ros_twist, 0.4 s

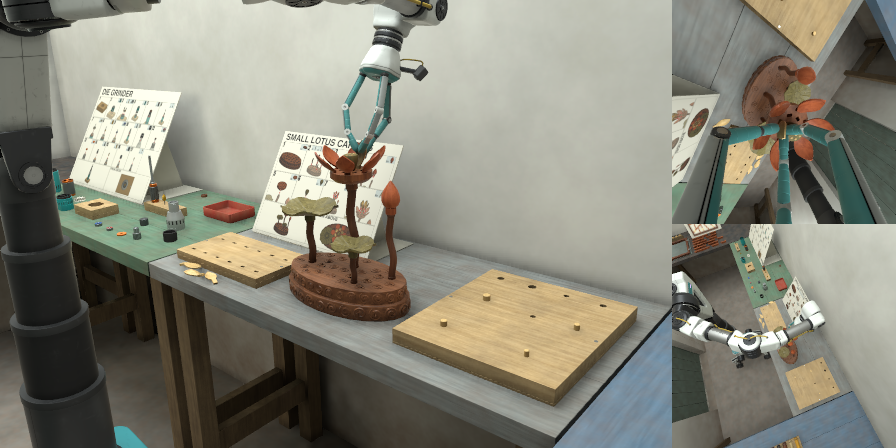R 548 -339 311, -41 -2 -91, -91 -8 41, 5, tips 0 -15 199, 6 3 200, -5 3 200. Base. Camera -303 -1208 543, 63 71 -31, 74 -68 -4

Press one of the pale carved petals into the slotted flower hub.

twist: {linear: {x: 0.008, y: 0.002, z: 0.040}, angular: {x: 0.00, y: 0.00, z: 0.00}}
gripper: {position: 0.026}
thumb: {thumb_x: 0.000, thumb_y: -0.023, thumb_z: 0.001}
index: {index_x: 0.028, index_y: 0.018, index_z: -0.001}
middle: {middle_x: -0.028, middle_y: 0.018, middle_z: -0.001}
cmd_vel: {linear: {x: 0.000, y: 0.000}, angular: {z: 0.000}}
